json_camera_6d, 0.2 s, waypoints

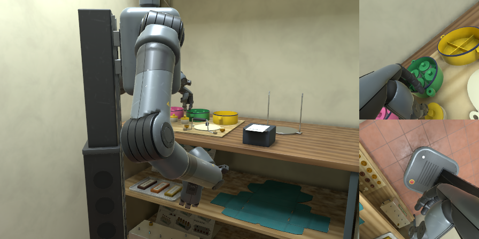R 52 261 1116, 1 15 99, -23 96 -14, 35, tips 17 21 124, 26 72 125, 6 73 124, -15 73 121. L 42 -65 1746, 1 98 20, -51 18 -84, 10, tips 17 -28 123, 25 -65 125, 6 -44 75, -13 -40 66. Base. Camera 1244, -1 -98 -21
{"right": {"position": [0.052, 0.261, 1.116], "rotation": [0.973, 0.226, -0.042, -0.230, 0.963, -0.143], "gripper": 0.035, "thumb": [0.017, 0.021, 0.124], "index": [0.026, 0.072, 0.125], "middle": [0.006, 0.073, 0.124], "ring": [-0.015, 0.073, 0.121]}, "left": {"position": [0.042, -0.065, 1.746], "rotation": [0.862, 0.092, -0.499, -0.507, 0.182, -0.842], "gripper": 0.010, "thumb": [0.017, -0.028, 0.123], "index": [0.025, -0.065, 0.125], "middle": [0.006, -0.044, 0.075], "ring": [-0.013, -0.040, 0.066]}, "base": [0.000, 0.000, 0.000]}

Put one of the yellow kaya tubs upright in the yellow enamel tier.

{"right": {"position": [0.052, 0.261, 1.116], "rotation": [0.973, 0.227, -0.042, -0.230, 0.962, -0.143], "gripper": 0.035, "thumb": [0.017, 0.021, 0.124], "index": [0.026, 0.072, 0.125], "middle": [0.006, 0.073, 0.124], "ring": [-0.015, 0.073, 0.121]}, "left": {"position": [0.028, -0.045, 1.741], "rotation": [0.864, 0.095, -0.494, -0.503, 0.180, -0.845], "gripper": 0.009, "thumb": [0.016, -0.028, 0.123], "index": [0.025, -0.065, 0.125], "middle": [0.006, -0.044, 0.075], "ring": [-0.013, -0.040, 0.066]}, "base": [0.000, 0.000, 0.000]}
